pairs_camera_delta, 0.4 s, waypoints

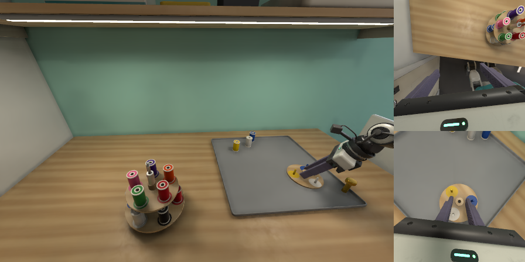R 442 165 596, -30 59 75, 76 -33 56, 39. L -355 100 174, 0 87 50, 94 -17 29, 128. Base. Head -20 30. Camera 470, 0 -87 -50

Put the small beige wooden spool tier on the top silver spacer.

R: position x=+0 y=+0 z=+0 grip=-23 | base forward=+0 left=+0 turn_left=+0.0 | head pan=+0.1 tilt=+0.1
